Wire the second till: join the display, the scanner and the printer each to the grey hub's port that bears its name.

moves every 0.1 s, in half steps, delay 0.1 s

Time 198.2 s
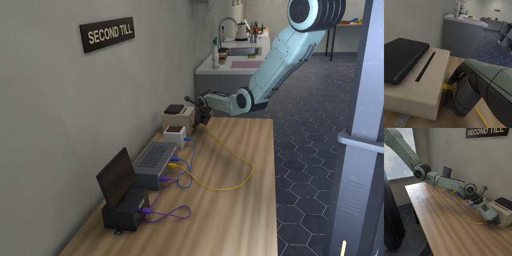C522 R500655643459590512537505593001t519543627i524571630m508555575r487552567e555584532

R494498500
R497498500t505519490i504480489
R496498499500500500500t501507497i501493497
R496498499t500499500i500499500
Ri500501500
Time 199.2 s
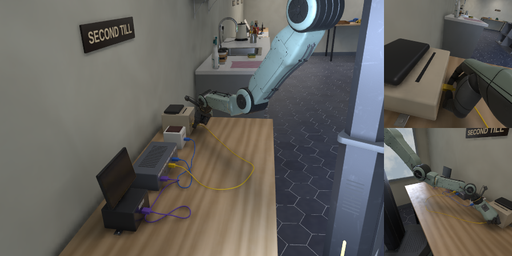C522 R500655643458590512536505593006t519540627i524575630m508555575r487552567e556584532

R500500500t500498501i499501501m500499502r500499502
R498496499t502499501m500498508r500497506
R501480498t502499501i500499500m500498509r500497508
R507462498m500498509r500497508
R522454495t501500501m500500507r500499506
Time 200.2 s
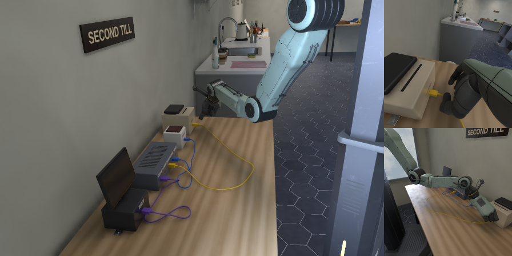C522 R514639639458590512537504593014t522533628i523580630m508552589r487548580e566593523

R556462487t500494500i499505500
R542470491t500498500i500501500
R528480495t500496500i499503500
R514490496t500494500i499506500
Rt498491505i498509505
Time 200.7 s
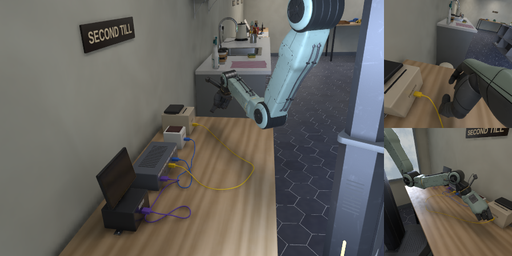C522 R526630636458590512536504593021t522528629i522584630m508552589r487548580e571596519

R503500500t497489511i498508509
Rt497490515i498511515
Rt499491515i499505514
Rt502494510
Rt502497505i500502504
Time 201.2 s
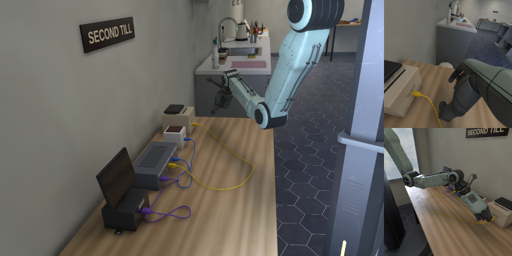C522 R527630636458590512536505593044t519512646i520599648m508552589r487548580e571596519

hold
Rt499500500
hold
Ri500501500
hold
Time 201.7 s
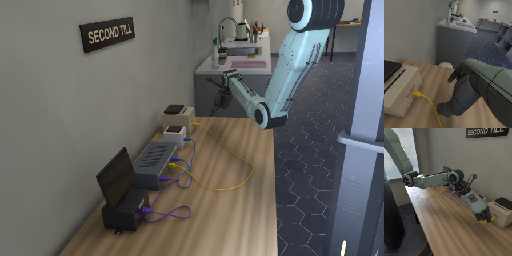C522 R527630636458590512536505593047t520511649i520601650m508552589r487548580e571596519

hold
hold
hold
hold
hold
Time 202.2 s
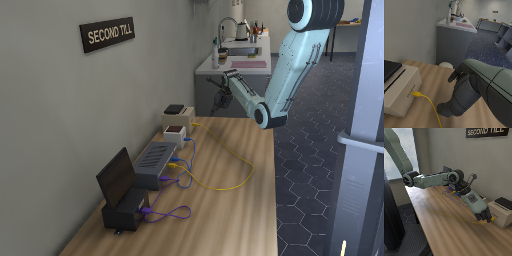C522 R527630636458590512536505593047t520511649i520602650m508552589r487548580e571596519

hold
hold
hold
hold
hold
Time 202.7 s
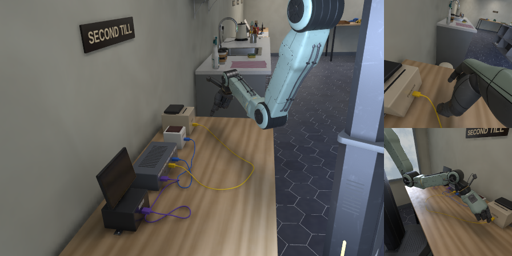C522 R527630636458590512536505593047t520511649i519602650m508552589r487548580e571596519

done
